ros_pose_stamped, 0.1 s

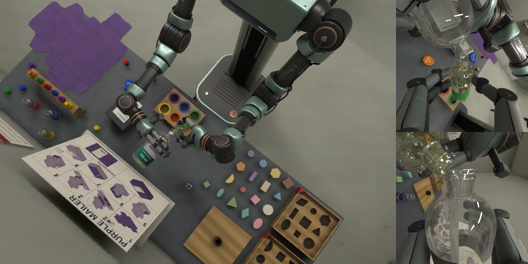R 656 55 289, 22 98 0, -3 1 100, 12, tips 0 -18 143, 12 10 143, -12 10 143. L 551 32 252, 9 -75 -65, -65 -54 53, 30, tips 0 23 144, 12 -24 146, -12 -25 146. Base. Camera 659 202 1303, -13 -10 -99, -62 78 0
right_pose: {position: {x: 0.6556, y: 0.0547, z: 0.2893}, orientation: {x: 0.065, y: 0.703, z: 0.702, w: 0.088}}
right_gripper: {position: 0.0116}
right_thumb: {thumb_x: 0.0000, thumb_y: -0.0185, thumb_z: 0.1430}
right_index: {index_x: 0.0115, index_y: 0.0103, index_z: 0.1430}
right_middle: {middle_x: -0.0115, middle_y: 0.0100, middle_z: 0.1426}
left_pose: {position: {x: 0.5505, y: 0.0324, z: 0.2515}, orientation: {x: 0.857, y: -0.302, z: 0.184, w: 0.376}}
left_gripper: {position: 0.0300}
left_thumb: {thumb_x: 0.0000, thumb_y: 0.0225, thumb_z: 0.1444}
left_index: {index_x: 0.0115, index_y: -0.0244, index_z: 0.1459}
left_middle: {middle_x: -0.0115, middle_y: -0.0247, middle_z: 0.1459}
base: {forward: 0.0000, left: 0.0000, turn_left: 0.000}

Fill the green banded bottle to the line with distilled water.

right_pose: {position: {x: 0.6564, y: 0.0542, z: 0.2900}, orientation: {x: 0.064, y: 0.704, z: 0.701, w: 0.089}}
right_gripper: {position: 0.0001}
right_thumb: {thumb_x: 0.0000, thumb_y: -0.0024, thumb_z: 0.1369}
right_index: {index_x: 0.0115, index_y: 0.0004, index_z: 0.1399}
right_middle: {middle_x: -0.0115, middle_y: 0.0057, middle_z: 0.1412}
left_pose: {position: {x: 0.5504, y: 0.0324, z: 0.2518}, orientation: {x: 0.857, y: -0.302, z: 0.183, w: 0.376}}
left_gripper: {position: 0.0152}
left_thumb: {thumb_x: 0.0000, thumb_y: -0.0076, thumb_z: 0.1299}
left_index: {index_x: 0.0115, index_y: -0.0007, index_z: 0.1375}
left_middle: {middle_x: -0.0115, middle_y: -0.0010, middle_z: 0.1375}
base: {forward: 0.0001, left: 0.0000, turn_left: 0.000}
